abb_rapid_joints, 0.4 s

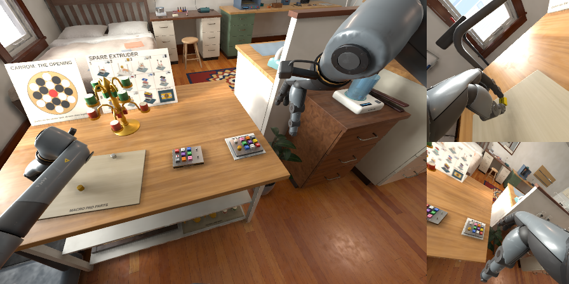R joints 58 70 -24 118 -111 97 -129, 493 -154 1142, 0 0 -100, 100 0 0, 96, tips 17 -13 122, 29 106 123, 6 107 125, -18 107 121. L joints 2 52 -4 93 14 -103 105, 443 605 852, -1 6 -100, 25 -97 -6, 3, tips 16 -32 123, 25 -60 125, 6 -44 72, -13 -40 65. Torso joints 650. Camera 131 6 1406, 69 5 -72, 7 -100 0
T_ROB_R: MoveAbsJ [57.9,69.8,-23.7,118.4,-110.5,97.4,-129.2], vmax, fine, tool0;
T_ROB_R: g_MoveTo 96.0;
T_ROB_R: Set_thumb [16.8,-12.7,121.9];
T_ROB_R: Set_index [29.1,105.9,123.5];
T_ROB_R: Set_middle [5.6,107.0,124.6];
T_ROB_R: Set_ring [-18.0,106.8,121.1];
T_ROB_L: MoveAbsJ [2.0,52.4,-4.0,93.1,13.6,-103.2,105.0], vmax, fine, tool0;
T_ROB_L: g_MoveTo 3.4;
T_ROB_L: Set_thumb [16.5,-31.9,123.2];
T_ROB_L: Set_index [24.7,-59.9,125.0];
T_ROB_L: Set_middle [5.6,-43.7,71.8];
T_ROB_L: Set_ring [-13.1,-40.2,64.6];
Set_torso [649.6];

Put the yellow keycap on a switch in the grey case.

T_ROB_R: MoveAbsJ [58.0,69.8,-23.6,118.2,-110.4,97.6,-129.2], vmax, fine, tool0;
T_ROB_L: MoveAbsJ [-2.4,55.4,-6.0,103.6,13.8,-97.9,98.2], vmax, fine, tool0;
T_ROB_L: g_MoveTo 1.0;
T_ROB_L: Set_thumb [16.8,-33.9,122.8];
T_ROB_L: Set_index [24.7,-58.8,124.2];
T_ROB_L: Set_middle [5.6,-43.7,71.7];
T_ROB_L: Set_ring [-13.1,-40.2,64.5];
Set_torso [648.0];
